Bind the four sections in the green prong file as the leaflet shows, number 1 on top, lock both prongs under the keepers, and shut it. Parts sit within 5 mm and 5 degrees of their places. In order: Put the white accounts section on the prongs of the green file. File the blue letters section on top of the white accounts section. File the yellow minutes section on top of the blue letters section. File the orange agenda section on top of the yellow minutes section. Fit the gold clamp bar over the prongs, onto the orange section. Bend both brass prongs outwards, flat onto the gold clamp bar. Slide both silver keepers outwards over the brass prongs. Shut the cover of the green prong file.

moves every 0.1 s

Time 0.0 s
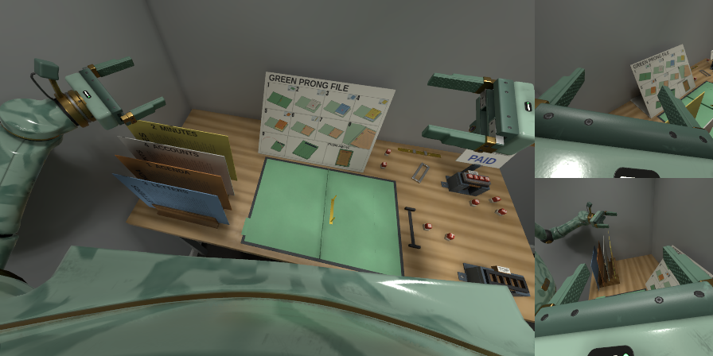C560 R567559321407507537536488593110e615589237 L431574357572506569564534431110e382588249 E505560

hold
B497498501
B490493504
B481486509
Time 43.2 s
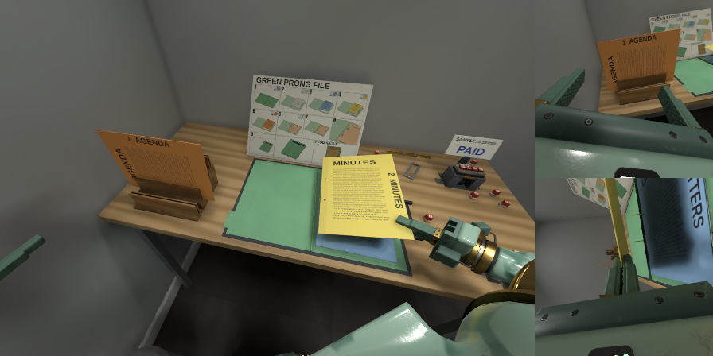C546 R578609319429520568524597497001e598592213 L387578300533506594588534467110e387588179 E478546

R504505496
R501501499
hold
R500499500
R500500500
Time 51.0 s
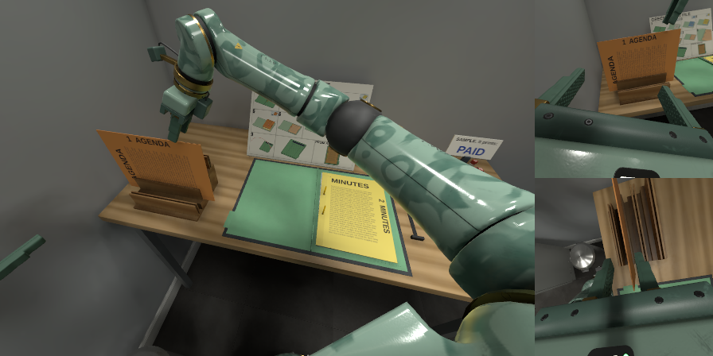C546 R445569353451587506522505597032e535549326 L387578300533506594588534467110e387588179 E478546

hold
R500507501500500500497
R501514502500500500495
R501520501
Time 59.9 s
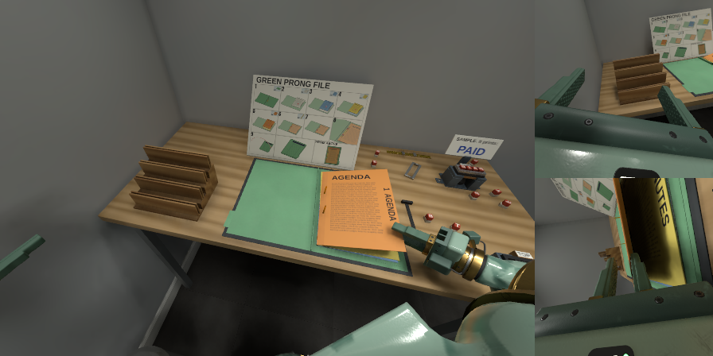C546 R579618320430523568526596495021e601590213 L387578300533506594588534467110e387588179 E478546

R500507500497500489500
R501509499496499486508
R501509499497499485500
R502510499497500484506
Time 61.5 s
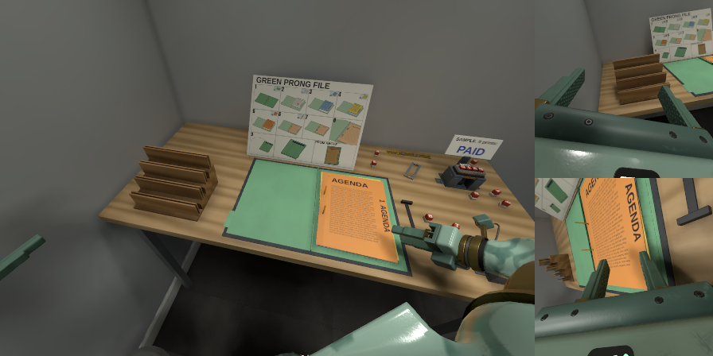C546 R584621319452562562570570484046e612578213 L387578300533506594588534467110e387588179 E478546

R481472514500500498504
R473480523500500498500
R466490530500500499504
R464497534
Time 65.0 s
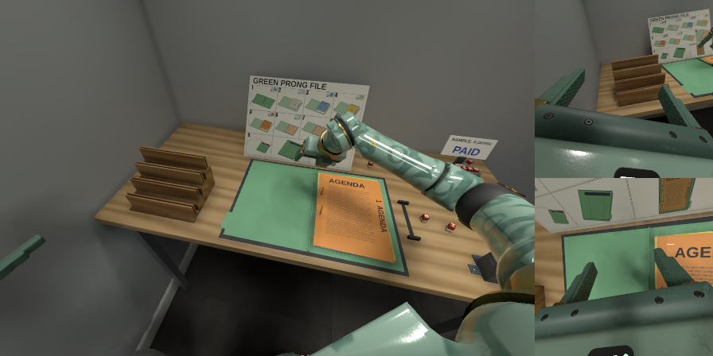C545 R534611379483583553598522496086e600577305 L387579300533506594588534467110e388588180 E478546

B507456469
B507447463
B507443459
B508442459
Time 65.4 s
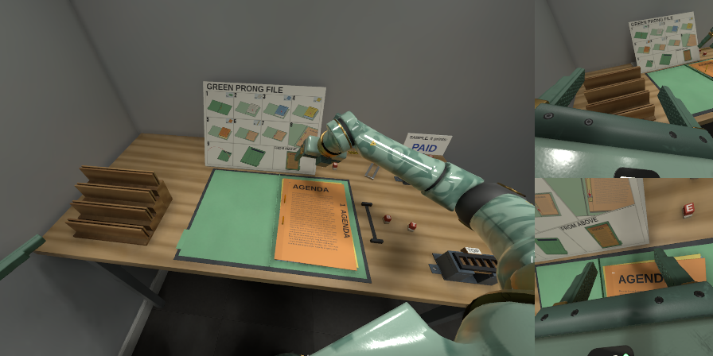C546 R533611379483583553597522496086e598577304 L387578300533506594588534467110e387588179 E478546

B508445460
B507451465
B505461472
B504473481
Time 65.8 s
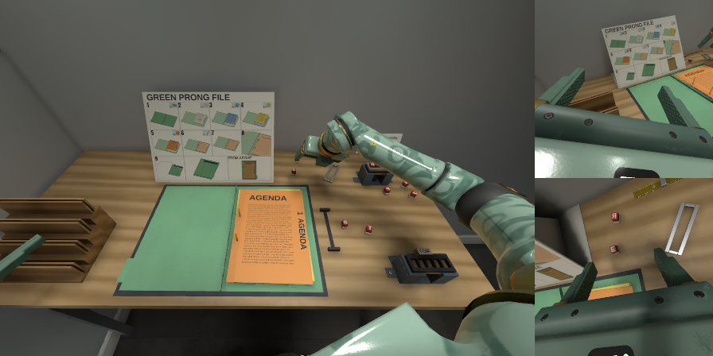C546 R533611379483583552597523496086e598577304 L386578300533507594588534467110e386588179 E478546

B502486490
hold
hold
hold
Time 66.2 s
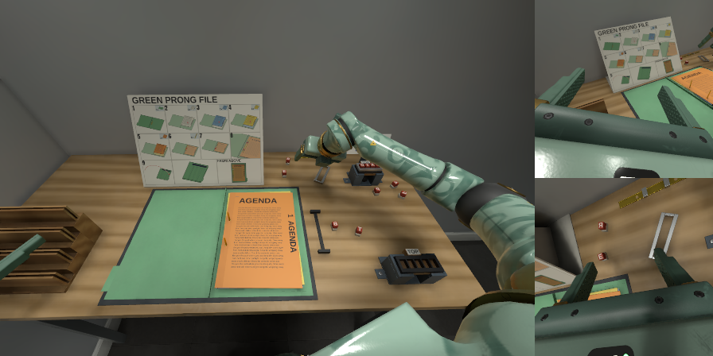C546 R533611379483583553597522496086e599577305 L387578300533506594588534467110e387588179 E478546

hold
hold
hold
hold
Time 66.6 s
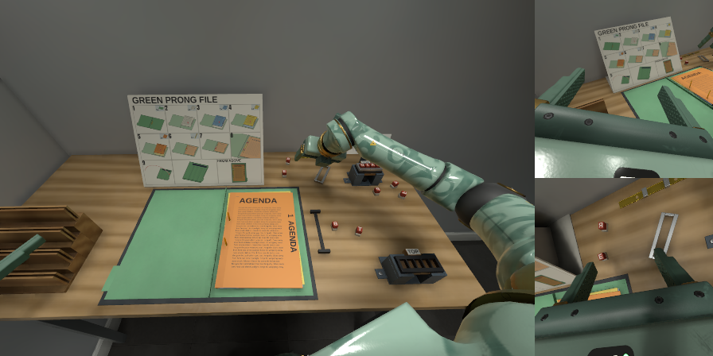C546 R533611379483583553597522496086e598577305 L387578300533506594588534467110e387588179 E478546

R503503507500499498500e499496504
R507508516500499496500e496491509
R512514527499498493500e492487514
R516518535499497490500e486486518
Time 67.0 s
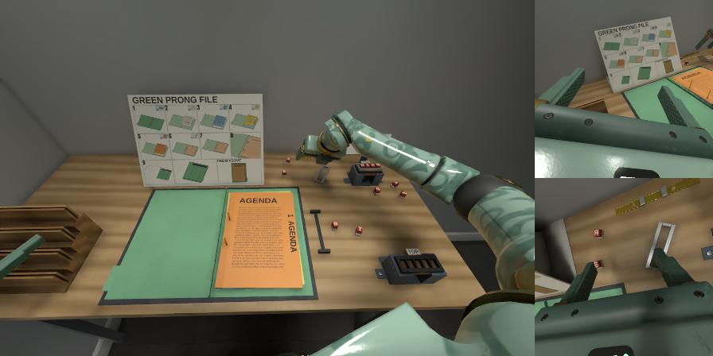C546 R536615385487585552599516498086e596573308 L387578300533506594588534467110e387588179 E478546

R518520539499497489500e481487519
R518518537499497490500e478490518
R514513529500498492500e481492514
R509508519500499495500e487493510
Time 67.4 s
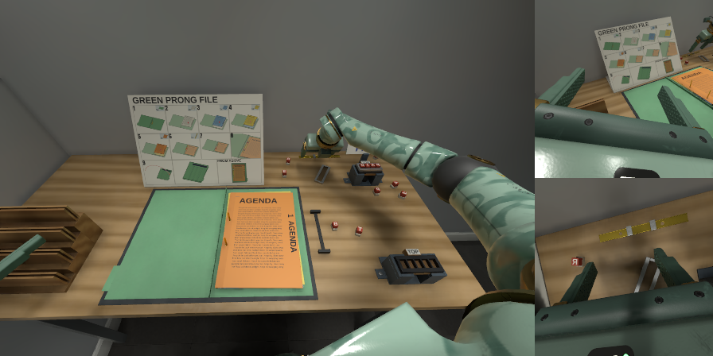C546 R542623401497587550600502502086e588569315 L387578300533506594588534467110e387588179 E478546

R504504509500499497500
R501501502
R501499500501500500500
hold
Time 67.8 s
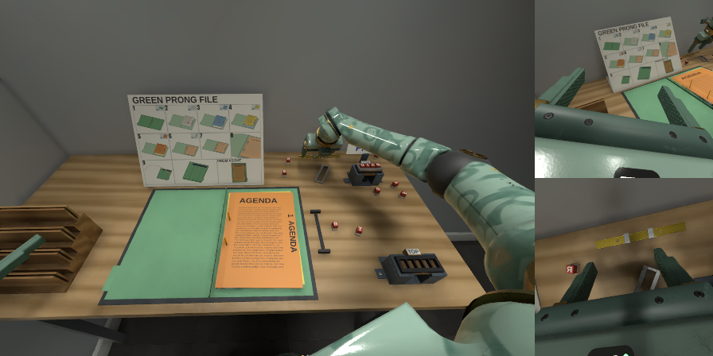C546 R543624403499587550600500503086e586568317 L387578300533506594588534467110e387588179 E478546

hold
R502502506
R505506514
R509510523
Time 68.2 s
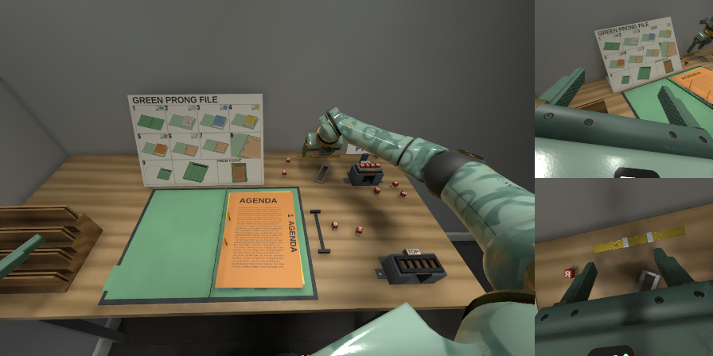C546 R544625406499587550600500503086e584568318 L387578300533506594588534467110e387588179 E478546

R511513528500501500500
R510517521
R507518510
R505514503
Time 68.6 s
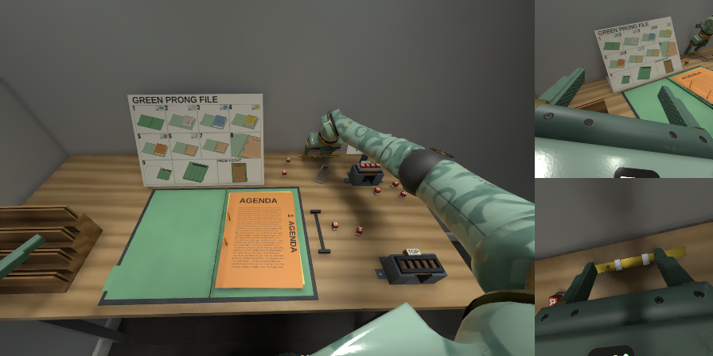C546 R548632414499587549600500502086e574570320 L387578300533506594588534467110e387588179 E478546

R502509500
R500505499
hold
hold
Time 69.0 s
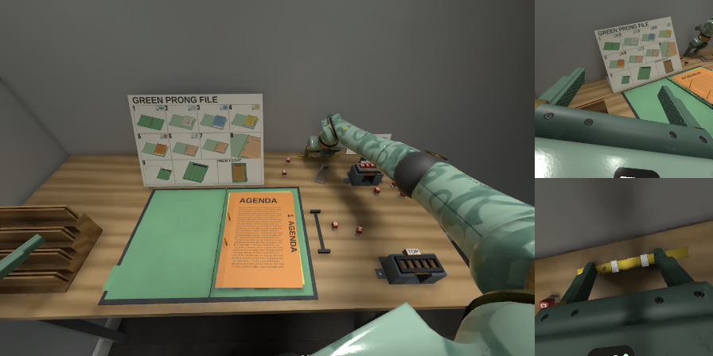C546 R549634415499587550600500502086e573571320 L387578300533506594588534467110e387588179 E478546

R500501500500500499460
R500501500500500499460
R501501500500500500460
R500501500500500500490
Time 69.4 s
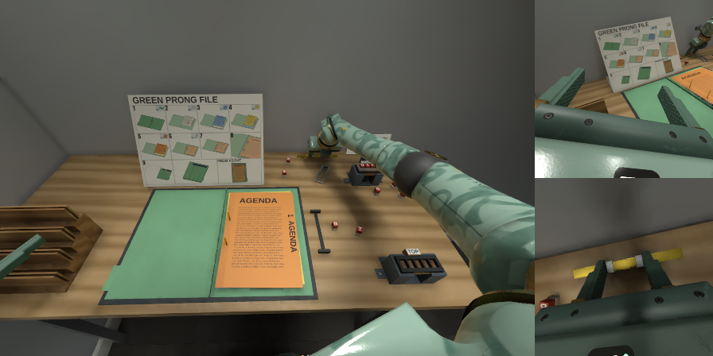C546 R549634415499586550600500502053e573571320 L387578300533506594588534467110e387588179 E478546

R500501500500500500490
R500501499500500500490
hold
hold
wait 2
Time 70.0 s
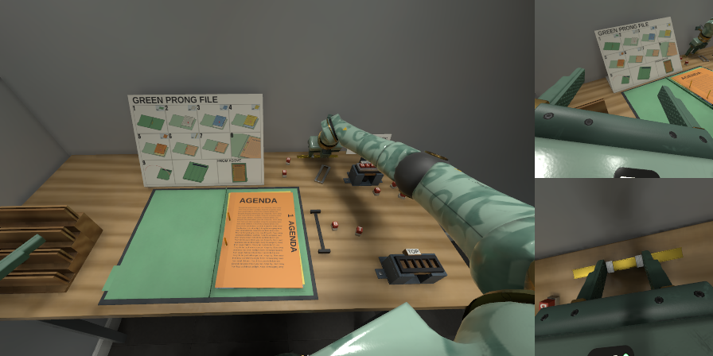C546 R549634415499586551600500502053e573571320 L387578300533506594588534467110e387588179 E478546

R499492499
R496482498499498500500
R491475493499493500500
R488474486500487500500
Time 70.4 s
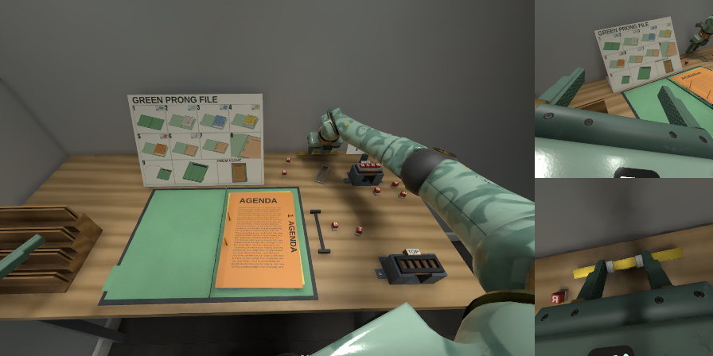C546 R547630414498587550600500504053e577569320 L387578300533506594588534467110e387588179 E478546

R486481480500483500500
R486489478499482501500
R485492478499481501500
R485493477499480501500
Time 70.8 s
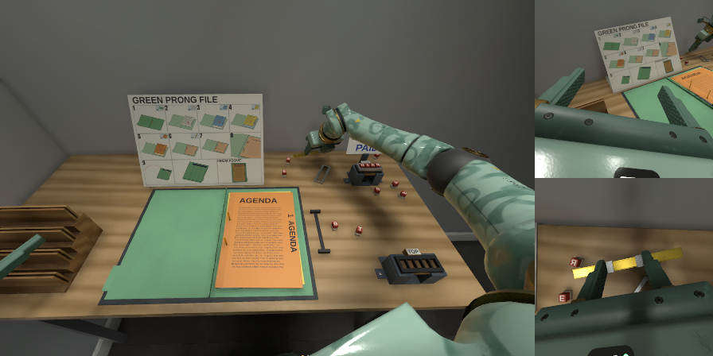C546 R541622405485587548595500531053e587567317 L387578300533506594588534467110e387588179 E478546

R486494477499480500500
R486493477500481500500
R486493477500481501500
R486493477499480501500
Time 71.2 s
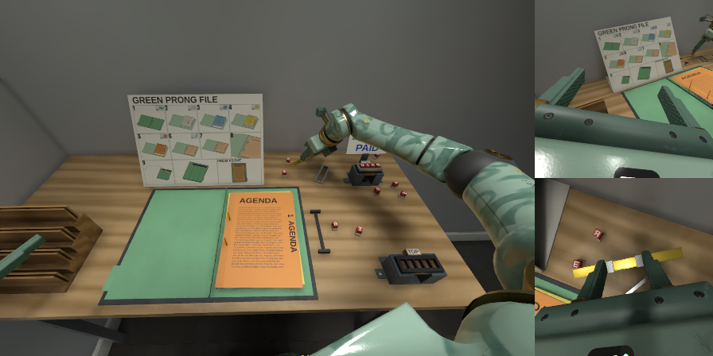C546 R535619395472586542582499557053e593566314 L387578300533506594588534467110e387588179 E478546

R486493477499480500500
R486493477499481500500
R486493476499481501500
R486493476500481501500
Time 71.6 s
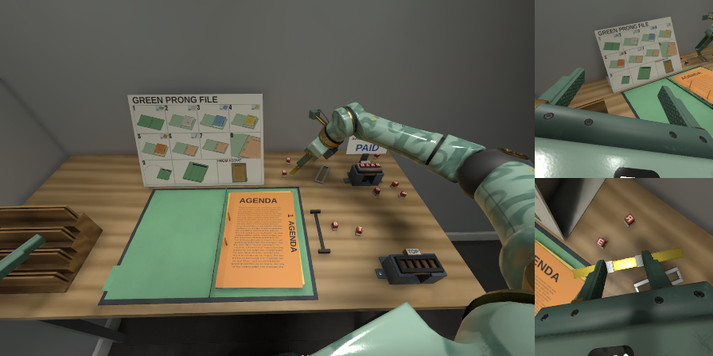C546 R528616385461587531562500578053e597564312 L387578300533506594588534467110e387588179 E478546

R486493477500481500500
R484493477499481500500
R482493478499481500500
R481493478499481501500
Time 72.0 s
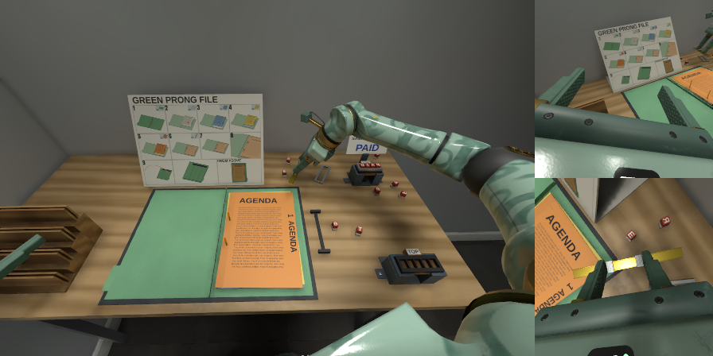C546 R522613375454587519538500592053e598563312 L387578300533506594588534467110e387588179 E478546

R479492478500481501500
R475492479500480500500
R470492480499480500500
R464492482499481500500
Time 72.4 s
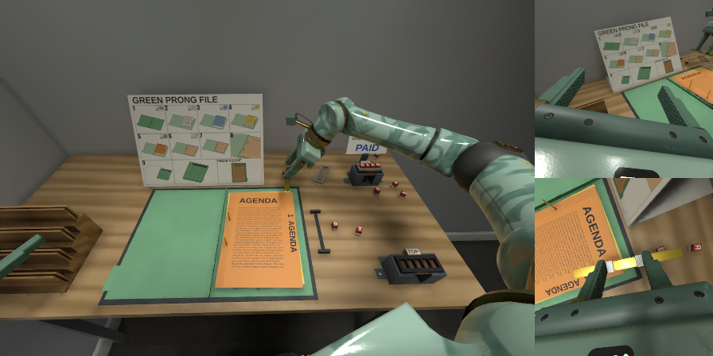C546 R511610366450587505510500600053e593562316 L387578300533506594588534467110e387588179 E478546

R459493485500482500500
R457493487500484500500
R466494490500488500500
R477495494500492501500
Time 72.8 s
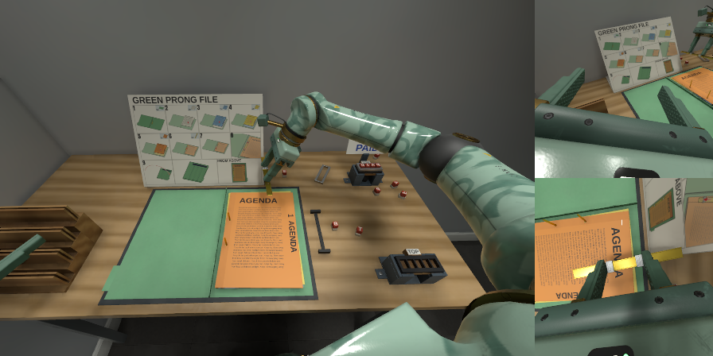C546 R495608361451587493486500599053e580562322 L387578300533506594588534467110e387588179 E478546

R490498497500496501500
R497499499
hold
hold
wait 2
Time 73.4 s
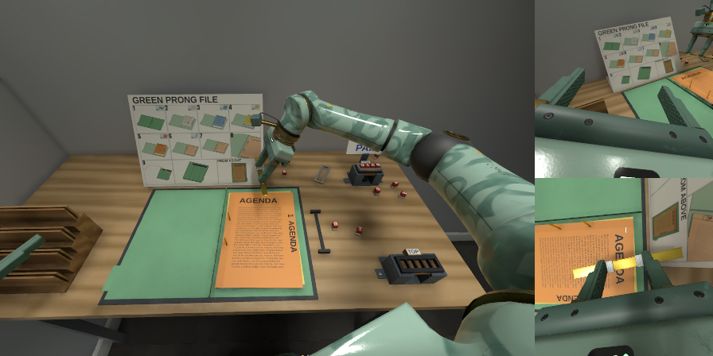C546 R492607360451587491483500598053e578562322 L387578300533506594588534467110e387588179 E478546

R501500500
R502500499
hold
hold
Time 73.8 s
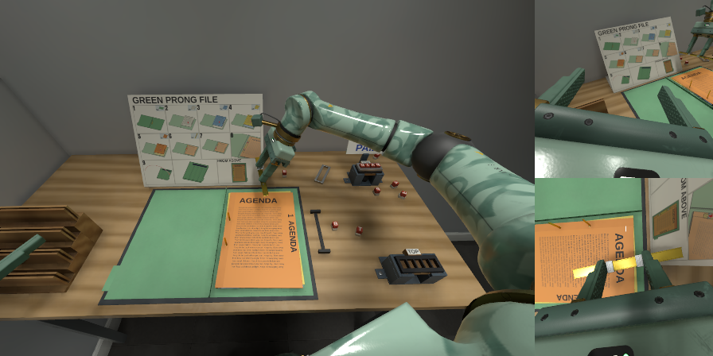C546 R492607360451587491483500598053e578562322 L387578300533506594588534467110e387588179 E478546

hold
B499502499
B497507497
B493514494
B490522490
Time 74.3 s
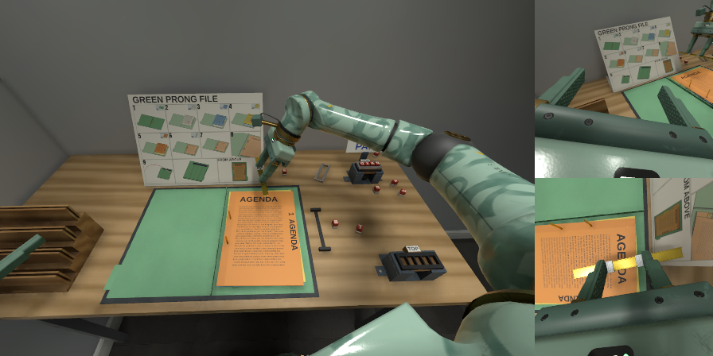C546 R492607360451586491483500598053e578562322 L387578300533507594588534467110e387588179 E478546

B487529487
R499499499 B485535484
B482539483
B481542482
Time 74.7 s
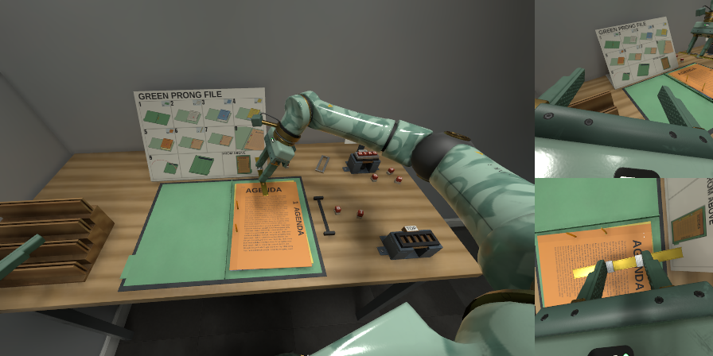C546 R492607360451587491483500598053e577562320 L387578300533506594588534467110e385588178 E478546

B481544481
B481544480
B481542481
B483539483
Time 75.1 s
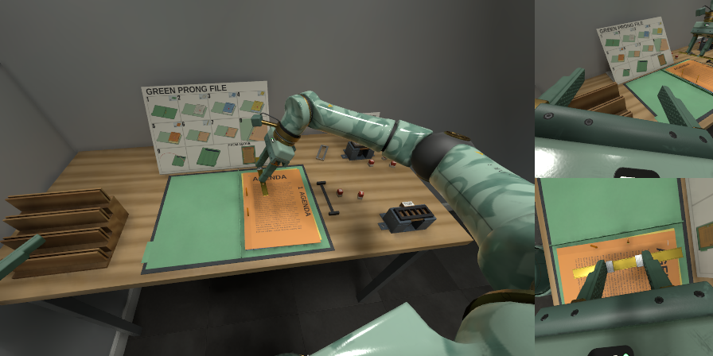C546 R492607360451587491483500598053e578562322 L387578300533506594588534467110e387588179 E478546

B485534485
B487528487
B490521491
B493515494
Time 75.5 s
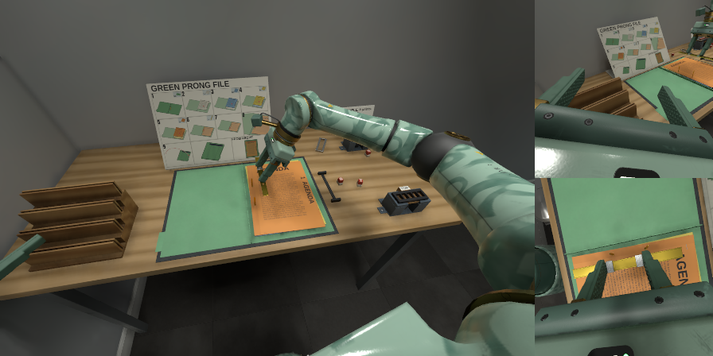C546 R492607360451587491483500598053e579562323 L387578300533506594588534467110e387588180 E478546

hold
hold
hold
hold
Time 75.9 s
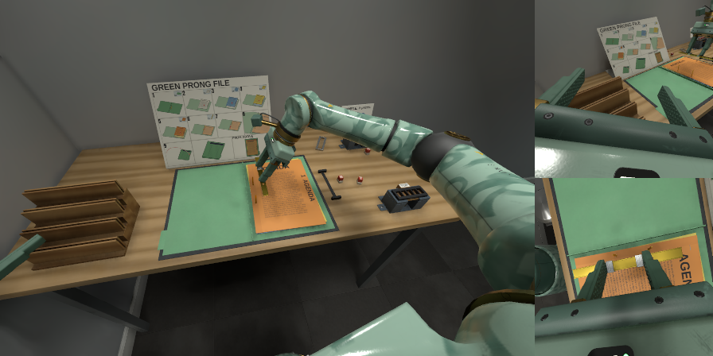C546 R492607360451587491483500598053e578562322 L387578300533506594588534467110e387588179 E478546

hold
hold
hold
R497507501
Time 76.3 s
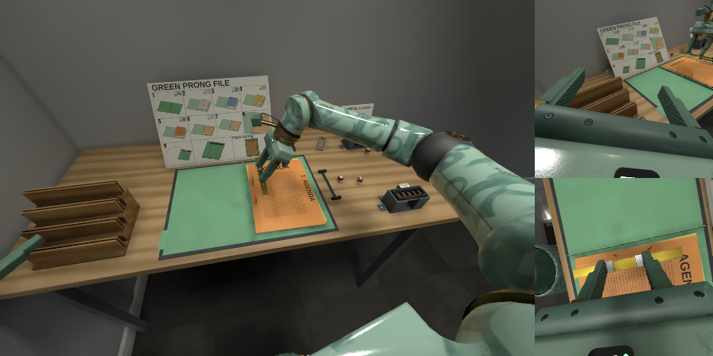C546 R492607360451587491483500598053e578562322 L387578300533506594588534467110e387588179 E478546

R493514502
R489522504
R488526505500501500500
R490524504
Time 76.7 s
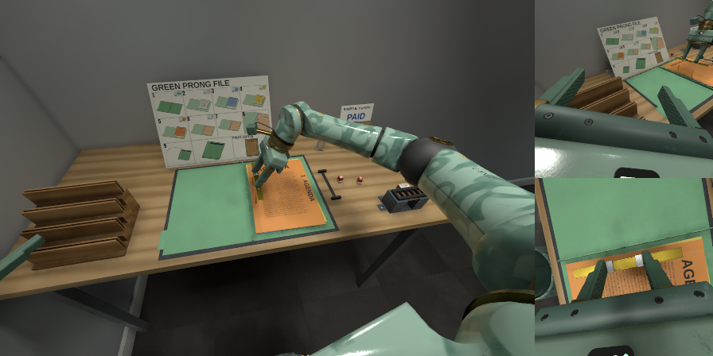C546 R488616362451587491483501599053e573566323 L387578300533506594588534467110e387588179 E478546

R493517502
R497511501
R500509500
R500508500
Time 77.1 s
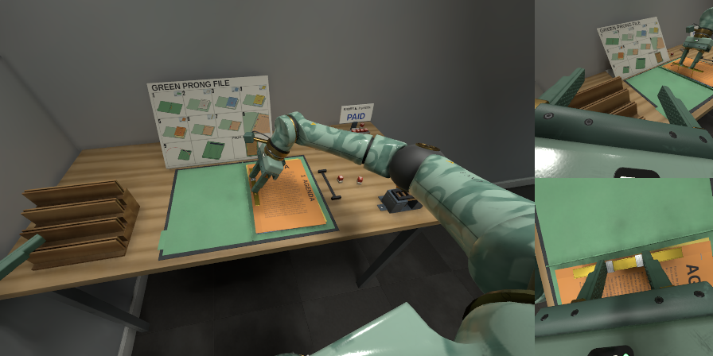C546 R486622362451587491484501599053e570569322 L387578300533506594588534467110e387588179 E478546

R500508499
R500512499
R500516499
R501516500
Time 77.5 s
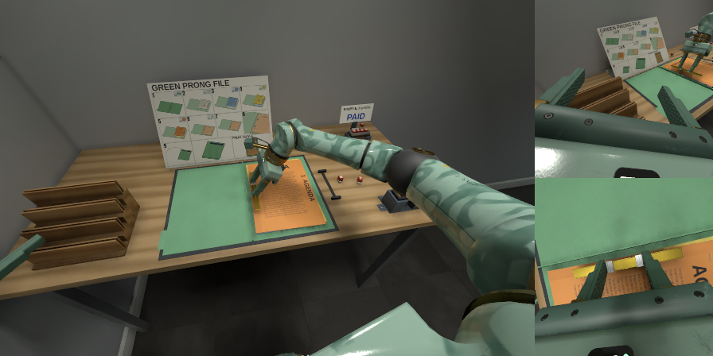C546 R486627362451586491483501599053e569571321 L387578300533506594588534467110e387588179 E478546

R501513500501500500500
R501508499
R500503499
hold
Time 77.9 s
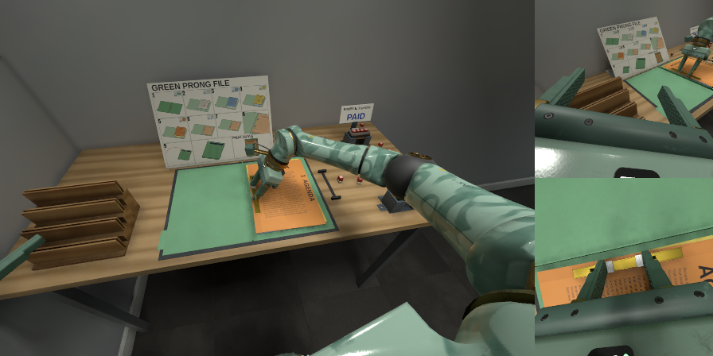C546 R486631362450586492484499599053e569573321 L387578300533506594588534467110e387588179 E478546

hold
R500500500499500500510
R500500500499500500505
hold
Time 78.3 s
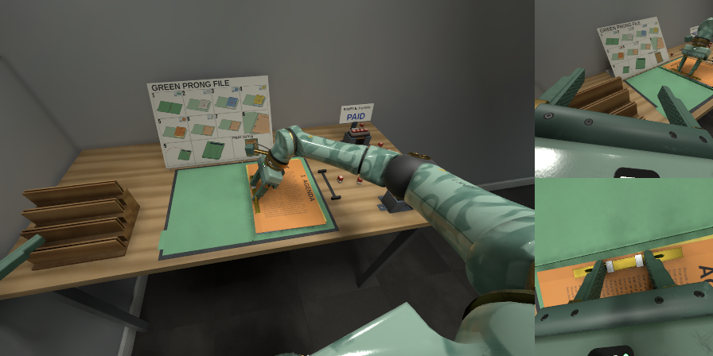C546 R486631362450586492484500599058e568573321 L387578300533506594588534467110e387588179 E478546

hold
R500498499500500498500
R500495499501500497500
R499491500501500495500
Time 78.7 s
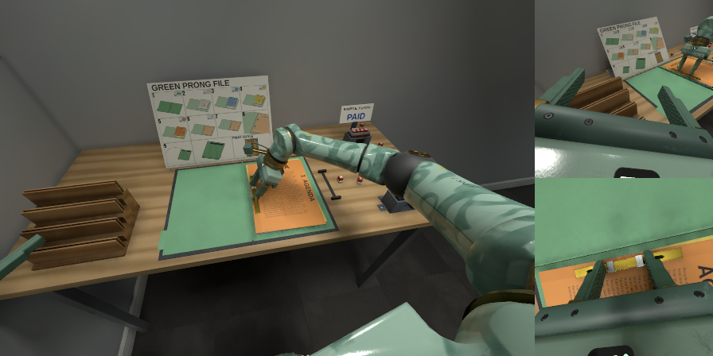C546 R486630362453588492484500599058e568572321 L387578300533506594588534467110e387588179 E478546

R499488500501500492500
R498488500501499492500
R499491500501500494500
R500495500501500496540
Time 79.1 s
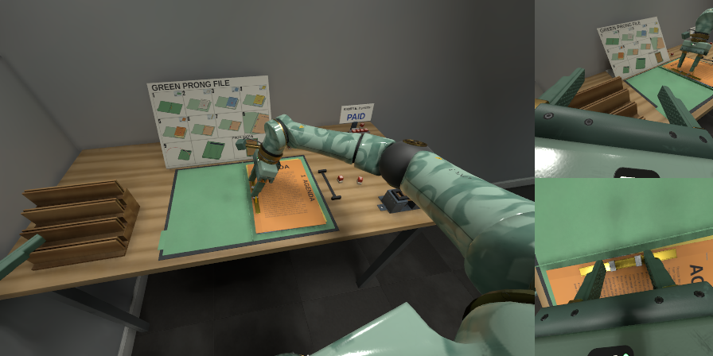C546 R485626362462592494484500599060e565567324 L387578300533506594588534467110e387588179 E478546

R500497500500500498540
R500499500500500500535
hold
hold
hold
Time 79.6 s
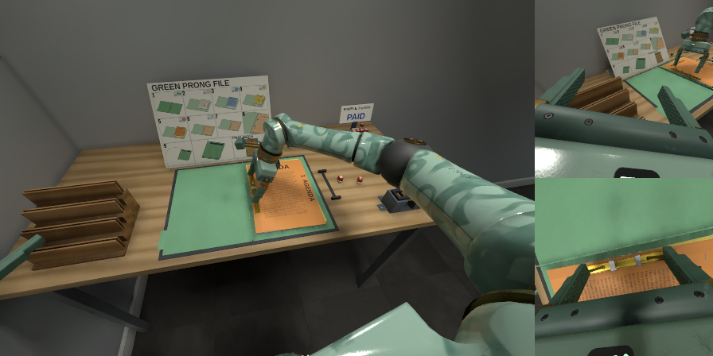C546 R485626362463593494483500599110e565567324 L387578300533506594588534467110e387588179 E478546

R500502499
R500507499
R500511499
R500512499
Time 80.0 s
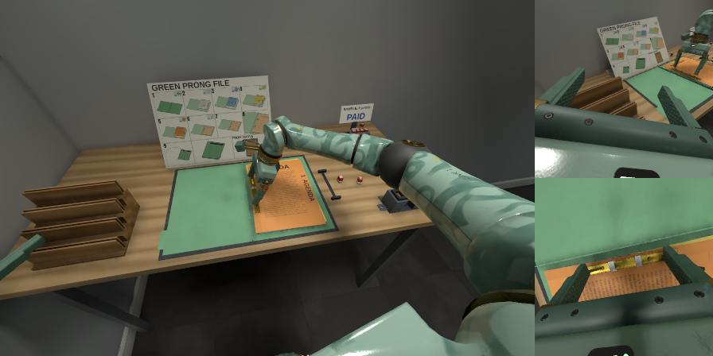C546 R485628362463593494483500599110e564568323 L387578300533506594588534467110e387588179 E478546

R500511500
R500509500
R500505500
hold
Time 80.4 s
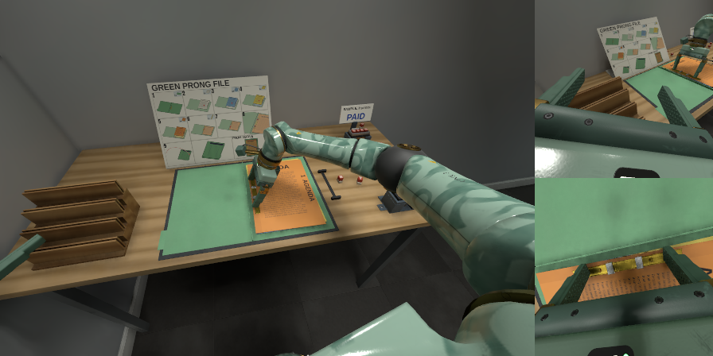C546 R485631363463593494483500599110e563569323 L387578300533506594588534467110e387588179 E478546

hold
R500499500
R500496500
R500493500
R500492500
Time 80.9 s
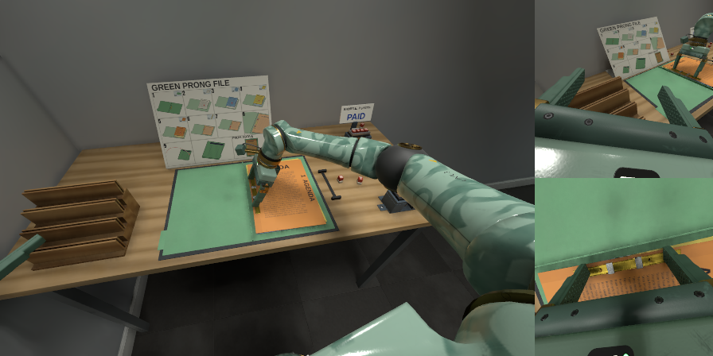C546 R485630362463593494483500599110e564569323 L387578300533506594588534467110e387588179 E478546

R500494499
hold
hold
R501500500500500500460
